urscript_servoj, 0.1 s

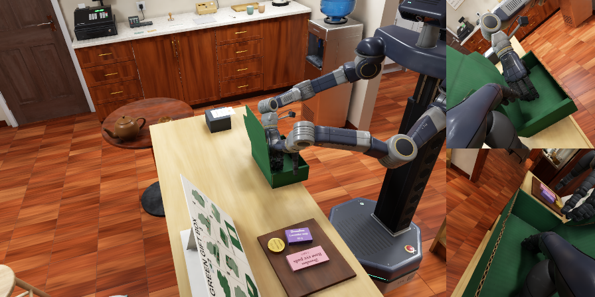R joints 35 62 -66 66 86 -74 -56, 571 -132 15, 2 3 -100, 26 97 3, 96, tips 15 -12 122, 21 106 124, 4 107 125, -12 107 122, -28 105 102. L joints 7 81 -56 37 91 -88 -67, 612 22 123, 0 0 -100, 6 100 0, 96, tips 15 12 123, 22 -106 124, 5 -106 125, -12 -107 122, -28 -103 103. Torso joints 556. Base. Camera 1141 833 914, -26 -76 -60, -93 37 -7
servoj([0.6177, 1.0839, -1.1593, 1.1469, 1.4957, -1.2881, -0.9702]) # right
rq_move(0) # right
set_thumb([0.015, -0.012, 0.122]) # right
set_index([0.021, 0.106, 0.124]) # right
set_middle([0.004, 0.107, 0.125]) # right
set_ring([-0.012, 0.107, 0.122]) # right
set_little([-0.028, 0.105, 0.102]) # right
servoj([0.1297, 1.4150, -0.9832, 0.6439, 1.5967, -1.5327, -1.1725]) # left
rq_move(0) # left
set_thumb([0.015, 0.012, 0.123]) # left
set_index([0.022, -0.106, 0.124]) # left
set_middle([0.005, -0.106, 0.125]) # left
set_ring([-0.012, -0.107, 0.122]) # left
set_little([-0.028, -0.103, 0.103]) # left
set_torso([0.556])
set_base([0.000, 0.000, 0.0000])

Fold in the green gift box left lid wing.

servoj([0.6122, 1.0789, -1.1676, 1.1336, 1.4881, -1.2865, -0.9752]) # right
rq_move(19) # right
set_thumb([0.015, -0.008, 0.123]) # right
set_middle([0.005, 0.096, 0.127]) # right
set_ring([-0.012, 0.107, 0.121]) # right
servoj([0.2363, 1.3941, -0.9971, 0.7721, 1.5876, -1.5629, -1.1152]) # left
set_index([0.021, -0.106, 0.124]) # left
set_middle([0.004, -0.107, 0.126]) # left
set_ring([-0.013, -0.107, 0.122]) # left
set_little([-0.030, -0.108, 0.099]) # left
set_base([0.000, 0.000, -0.0001])
